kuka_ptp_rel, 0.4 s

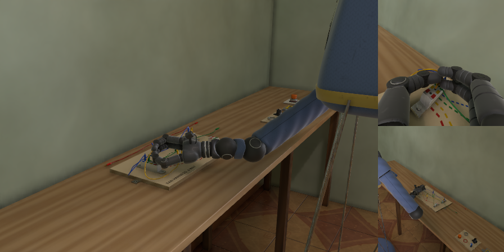R joints 24 35 -78 98 38 -10 106, 752 8 86, 87 49 -8, 48 -81 34, 0, tips 0 -10 158, 15 2 158, -15 8 160. Torso joints 899. Base. Camera -66 1033 604, 52 -80 -31, -84 -54 0

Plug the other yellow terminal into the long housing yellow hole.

PTP_REL {A1 0.66, A2 -0.55, A3 -0.75, A4 -1.36, A5 0.30, A6 0.34, A7 0.74}
SET_thumb({thumb_x 0.0, thumb_y -4.6, thumb_z 3.4})
SET_index({index_x 0.0, index_y 1.9, index_z 2.0})
SET_middle({middle_x 0.0, middle_y 2.4, middle_z 2.0})
